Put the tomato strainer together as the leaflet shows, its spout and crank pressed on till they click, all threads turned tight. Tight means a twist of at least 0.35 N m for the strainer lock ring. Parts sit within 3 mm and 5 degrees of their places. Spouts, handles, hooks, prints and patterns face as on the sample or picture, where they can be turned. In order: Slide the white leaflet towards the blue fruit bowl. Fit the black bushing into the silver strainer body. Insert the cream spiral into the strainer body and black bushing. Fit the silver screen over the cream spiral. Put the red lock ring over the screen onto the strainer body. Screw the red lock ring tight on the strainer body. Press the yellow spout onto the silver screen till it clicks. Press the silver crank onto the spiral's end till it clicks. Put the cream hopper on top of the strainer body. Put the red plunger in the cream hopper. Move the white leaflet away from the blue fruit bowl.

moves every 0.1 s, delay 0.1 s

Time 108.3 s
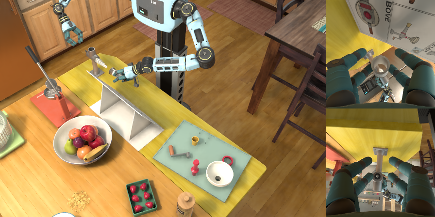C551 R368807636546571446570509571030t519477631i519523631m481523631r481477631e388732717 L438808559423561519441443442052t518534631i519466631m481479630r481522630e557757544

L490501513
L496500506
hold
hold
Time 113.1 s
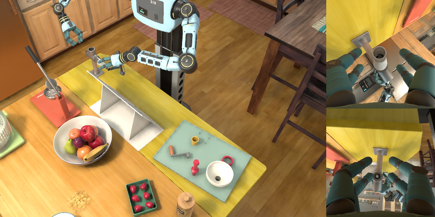C551 R368807636546571446570509571030t519477631i519523631m481523631r481477631e388732717 L420805581421557521443441443070t518543631i519457631m481456631r481542631e537770547

L542483466495507505500e545462489
L545486455493507507500e551460494
L547490449491506509500
L547493443489502510500
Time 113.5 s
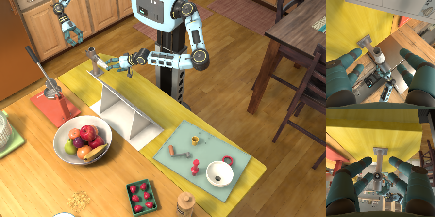C551 R368807636546571446570509571030t519477631i519523631m481523631r481477631e388732717 L434799570420554524442436451070t518543631i519457631m481456631r481543631e553758543

L546495441487498511500
L545497441485494510500
L544500441483492508500
L544502442482489506500
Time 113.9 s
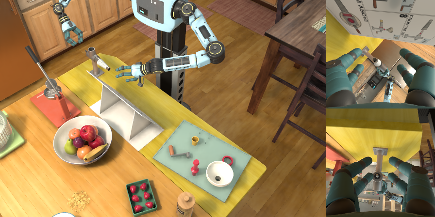C551 R368807636546571446570509571030t519477631i519523631m481523631r481477631e388732717 L449797549413547516451422461071t518543631i519457631m481456631r481543631e571750547

L544503442481488504500
L545505443480486502500
L546506445480485500500
L544506450481485498500
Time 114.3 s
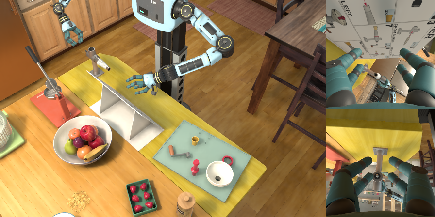C551 R368807636546571446570509571030t519477631i519523631m481523631r481477631e388732717 L462798531410543497460413471071t518543631i519457631m481456631r481543631e582747554

L542507454482486496500
L542507455483486494500e512494511
L546509454482485492500e509494510
L551510453482484489500e508488506
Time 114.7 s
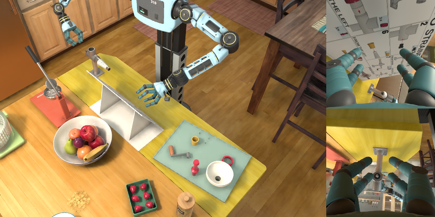C551 R368807636546571446570509571030t519477631i519523631m481523631r481477631e388732717 L479800510415542469460409486071t518543631i519457631m481456631r481543631e587744559

L553510454482483487500e504484502
L556510455483483485500
L557511457484482483500
L559511460485482481500
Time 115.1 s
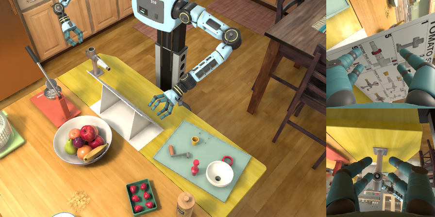C551 R368806636546571446570509571030t519477631i519523631m481523631r481477631e388732717 L494803494427543447451413496071t518543631i519457631m481456631r481543631e589739560

L560512461486482480500
L562513464488483478500
L562513466491483477500
L563513469493483476500
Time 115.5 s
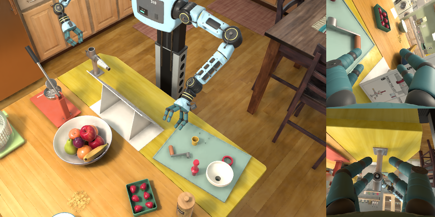C551 R368807636546571446570509571030t519477631i519523631m481523631r481477631e388732717 L515807478450545426433425499071t518543631i519457631m481456631r481543631e589738560

L564514471495482475500
L565514474497482474500e500523504
L566515476499482473500e498527503
L567516479501483473500
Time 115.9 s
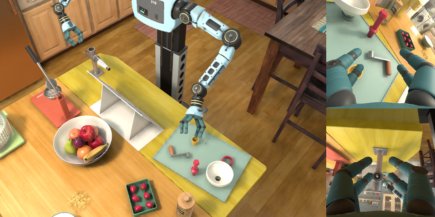C551 R368807636546571446570509571030t519477631i519523631m481523631r481477631e388732717 L540813465485549414414451487071t518543631i519457631m481456631r481543631e589742560

L567517481503483473500
L563519482505484475500
L558521482506485477500
L547521482506488482500
